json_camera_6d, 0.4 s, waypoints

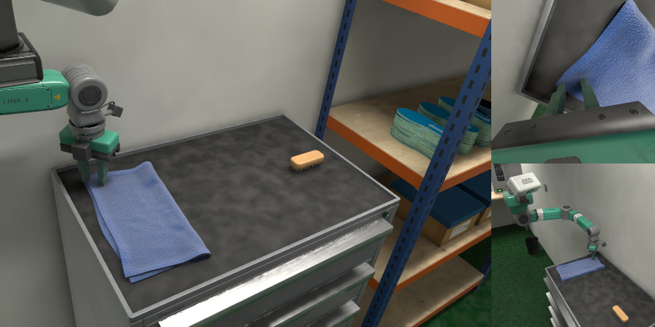R -334 31 989, -11 80 60, 97 21 -11, 30. Base. Camera 640, 11 -82 -56
{"arm": {"position": [-0.334, 0.031, 0.989], "rotation": [0.218, -0.566, 0.795, 0.970, 0.214, -0.113], "gripper": 0.030}, "base": [0.000, 0.000, 0.000]}

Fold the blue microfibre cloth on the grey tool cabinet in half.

{"arm": {"position": [-0.317, -0.002, 0.963], "rotation": [0.221, -0.561, 0.798, 0.970, 0.214, -0.118], "gripper": 0.030}, "base": [0.000, 0.000, 0.000]}
